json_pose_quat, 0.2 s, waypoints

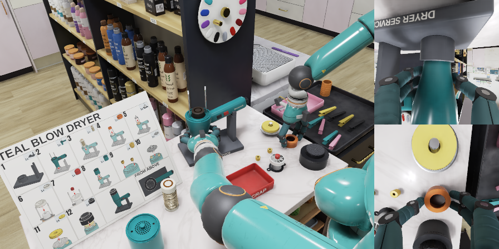R 305 -460 22, 1 0 -100, -44 -90 -1, 46, tips 0 -32 145, 12 33 147, -12 31 146. L 571 -312 84, 50 -79 -34, 85 53 0, 51, tips 0 34 145, 12 -32 146, -12 -36 147. Base. Camera 197 410 735, 40 -69 -60, -89 -45 -8
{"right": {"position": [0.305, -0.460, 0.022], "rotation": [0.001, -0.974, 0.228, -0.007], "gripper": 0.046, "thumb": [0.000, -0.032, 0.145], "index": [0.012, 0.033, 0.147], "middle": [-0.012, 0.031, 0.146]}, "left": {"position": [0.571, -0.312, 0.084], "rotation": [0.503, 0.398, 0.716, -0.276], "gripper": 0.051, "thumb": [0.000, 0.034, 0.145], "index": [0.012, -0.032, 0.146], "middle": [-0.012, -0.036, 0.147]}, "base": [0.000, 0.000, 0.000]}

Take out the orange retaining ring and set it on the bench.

{"right": {"position": [0.305, -0.460, 0.032], "rotation": [0.001, -0.974, 0.226, -0.007], "gripper": 0.056, "thumb": [0.000, -0.037, 0.145], "index": [0.012, 0.036, 0.147], "middle": [-0.012, 0.035, 0.146]}, "left": {"position": [0.571, -0.312, 0.085], "rotation": [0.503, 0.399, 0.716, -0.276], "gripper": 0.037, "thumb": [0.000, 0.006, 0.136], "index": [0.012, -0.012, 0.141], "middle": [-0.012, -0.012, 0.141]}}
